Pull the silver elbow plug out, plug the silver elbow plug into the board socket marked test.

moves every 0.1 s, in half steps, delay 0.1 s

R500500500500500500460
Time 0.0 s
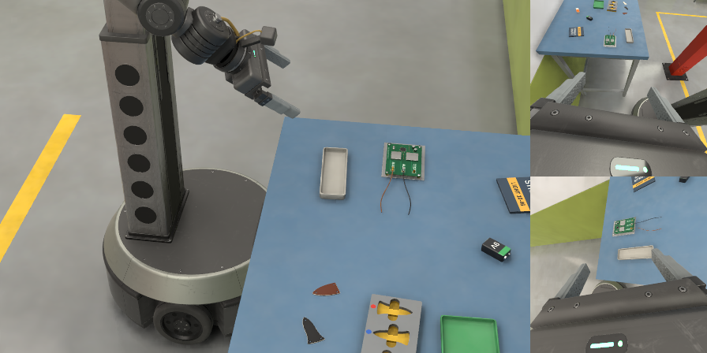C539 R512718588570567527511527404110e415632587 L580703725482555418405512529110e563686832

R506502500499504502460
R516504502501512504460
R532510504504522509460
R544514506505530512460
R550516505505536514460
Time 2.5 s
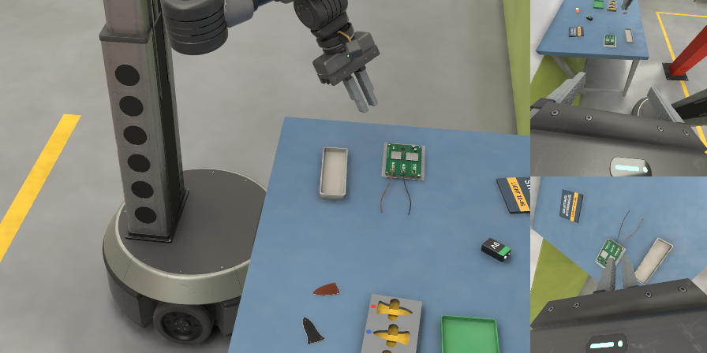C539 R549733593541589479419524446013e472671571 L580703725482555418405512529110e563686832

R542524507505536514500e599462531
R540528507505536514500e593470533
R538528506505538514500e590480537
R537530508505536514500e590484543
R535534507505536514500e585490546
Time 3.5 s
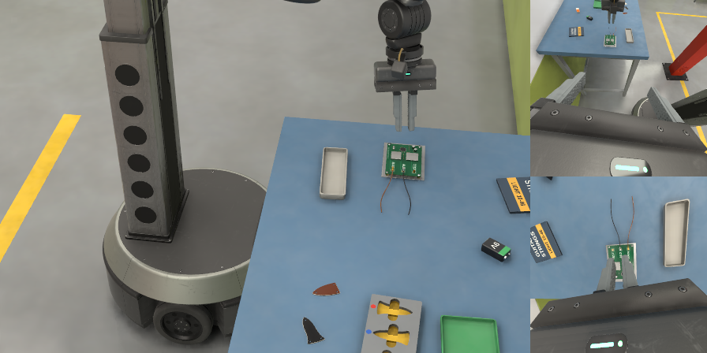C539 R567748596503596473400505505013e514660589 L581703725482555418405512529110e563686832

R502522501503514505500e525498521
R502514501501510504500e517498515
R500510500501508502500e510498509
R500508500e510498509
R498506499499504502500
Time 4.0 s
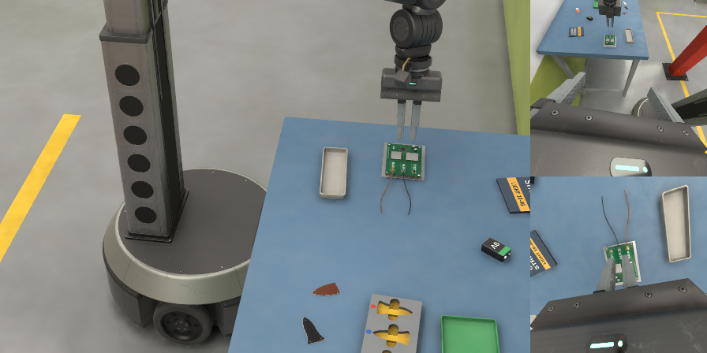C539 R568753595497597474401501516013e520659594 L581703725482555418405512529110e563686832

hold
hold
R500518494
R499536487
R497550481
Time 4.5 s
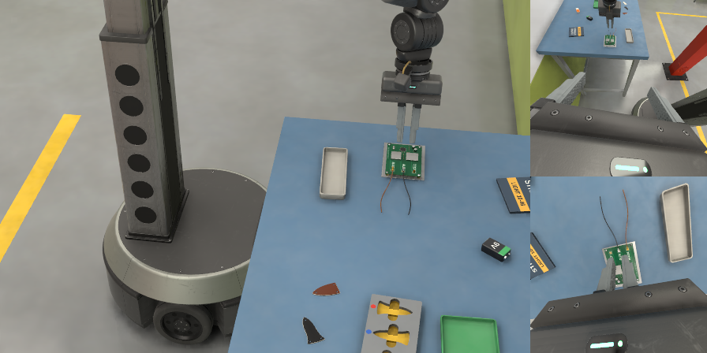C539 R568756595495596474401500517013e521660595 L580703725482555418405512529110e563686832

R496552482
R497546487
R498536491
R500526494
R499518496
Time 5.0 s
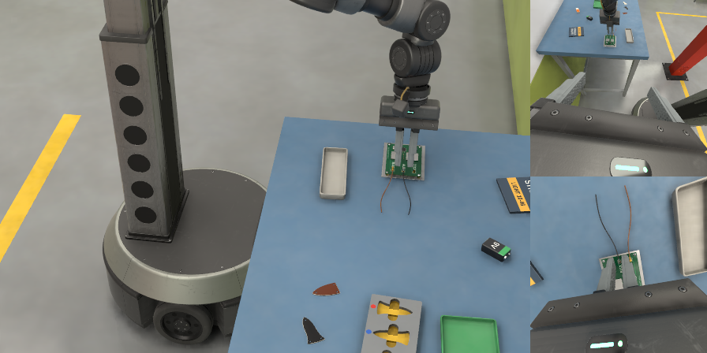C539 R567767591495596474401500517013e521667595 L581703725482555418405512529110e563686832

R501512498
R500508500
R500504500
hold
hold
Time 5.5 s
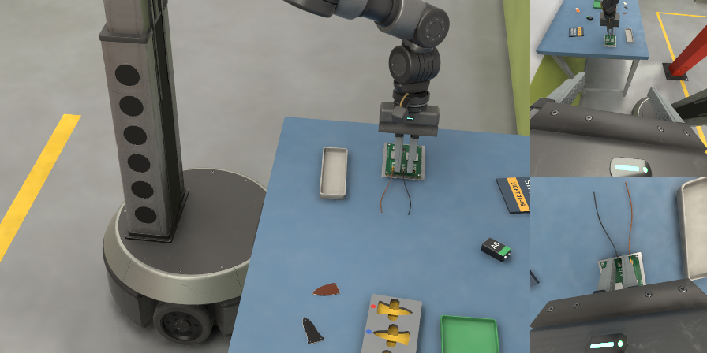C539 R567769591495596474401500517013e522669595 L581703725482555418405512529110e563686832

R498500499500500500487
hold
hold
R499500502
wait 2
R499496502
R499492502
R499488502
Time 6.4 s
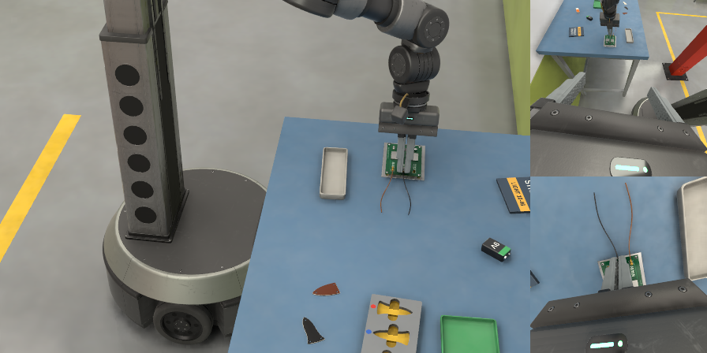C539 R567769591496596474401500517003e521669595 L581703725482555418405512529110e563686832

R500484500
R506482500
R513486499
R521494497
R524502496
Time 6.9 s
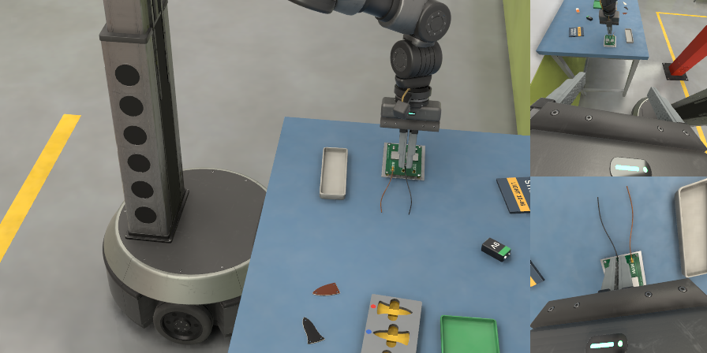C539 R568766591496597474401500517003e522668595 L580703725482555418405512529110e563686832

R520506495
R513504497
R504502499
hold
hold
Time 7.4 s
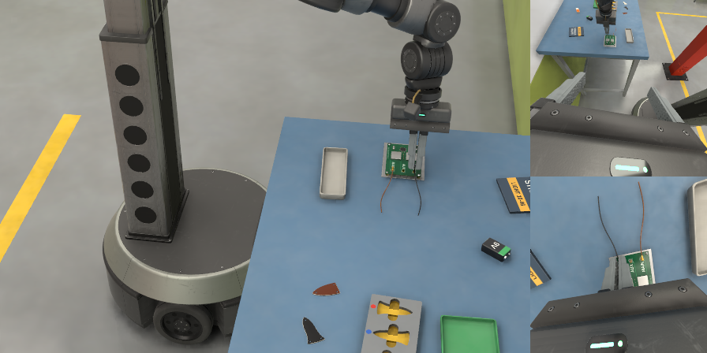C539 R572767590495596474401500517003e525669598 L581703725482555418405512529110e563686832

hold
R500502500
R501506498
R501508498
R500508500
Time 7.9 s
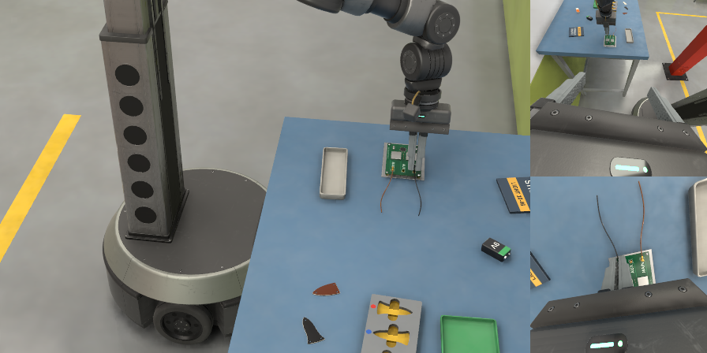C539 R572768590495596474401500517003e525669598 L581703725482555418405512529110e563686832

R500510500
R500512500
R500516500
R500518500
R500516500
